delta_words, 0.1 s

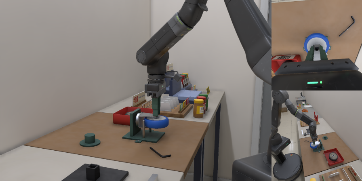R 81 268 1064, 0 100 0, -35 0 -94, 19. Base. Camera 375, 0 17 99, 100 1 0

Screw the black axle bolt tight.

R left 1 ccw 30 B500500500
